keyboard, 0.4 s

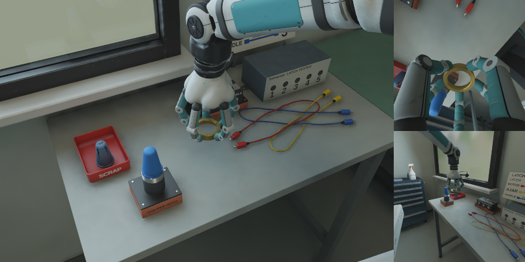R 22 534 581, -1 100 1, 6 1 -100, 52, tips 0 -34 146, 32 -10 145, 20 27 145, -20 28 146, -33 -11 146. Base. Camera 702, 0 69 73, 100 0 0

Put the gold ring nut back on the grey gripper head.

> a67 r38 s35 q13 x15
